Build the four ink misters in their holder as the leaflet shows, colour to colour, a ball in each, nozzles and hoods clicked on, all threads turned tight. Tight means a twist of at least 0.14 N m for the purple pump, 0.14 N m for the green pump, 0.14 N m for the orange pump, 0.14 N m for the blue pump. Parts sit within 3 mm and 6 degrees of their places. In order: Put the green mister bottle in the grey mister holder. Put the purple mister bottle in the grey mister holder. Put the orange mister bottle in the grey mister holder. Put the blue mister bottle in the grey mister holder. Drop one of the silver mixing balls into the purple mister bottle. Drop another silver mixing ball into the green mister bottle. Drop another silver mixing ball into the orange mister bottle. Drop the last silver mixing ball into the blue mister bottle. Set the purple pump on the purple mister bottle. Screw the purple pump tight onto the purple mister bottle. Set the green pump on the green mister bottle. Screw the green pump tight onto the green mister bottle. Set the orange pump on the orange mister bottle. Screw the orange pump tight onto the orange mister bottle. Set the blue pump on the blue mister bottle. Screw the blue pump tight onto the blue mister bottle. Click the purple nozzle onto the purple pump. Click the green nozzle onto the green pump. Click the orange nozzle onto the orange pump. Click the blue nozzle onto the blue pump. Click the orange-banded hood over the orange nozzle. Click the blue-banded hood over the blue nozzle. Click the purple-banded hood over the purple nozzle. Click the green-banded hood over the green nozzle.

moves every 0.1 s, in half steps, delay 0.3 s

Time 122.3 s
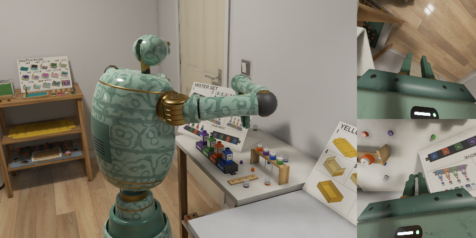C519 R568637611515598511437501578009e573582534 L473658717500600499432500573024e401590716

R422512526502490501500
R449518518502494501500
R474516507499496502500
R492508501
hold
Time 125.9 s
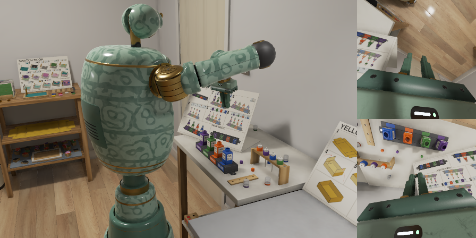C519 R550610598513598513430500571009e569539525 L477628695500600500432500573024e405567691

B492480500
hold
L499502504
hold
hold
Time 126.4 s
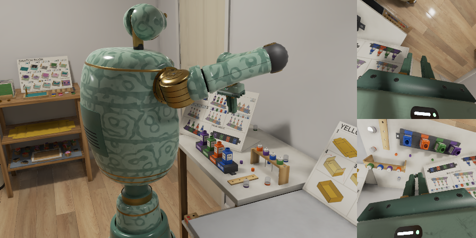C519 R554610584512598513430500571009e572539512 L481628682500600500432500573024e408567677

R501498496500500500500
hold
hold
hold
hold
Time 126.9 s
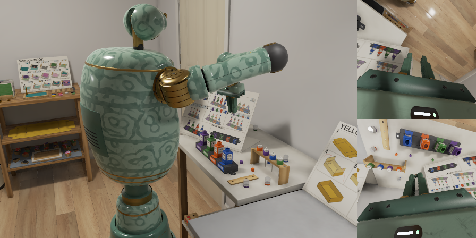C519 R554610584512598512430500571009e572539512 L481628682500600500432500573024e409567677

hold
R495516491500498500500
R490536481500496500500
R486554467500494500500
R482568456500492500500
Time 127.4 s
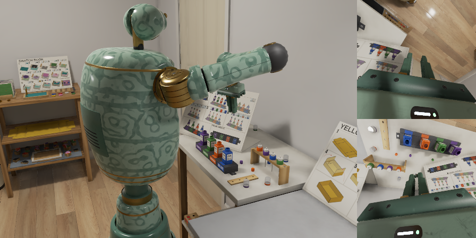C519 R553612583512598512429500570009e572540512 L481628682500600499432501573024e409567677

R480578458500492500500
R484584466500492500500
R491578480500492500500
R493568489500494500500
R497546495500496500500
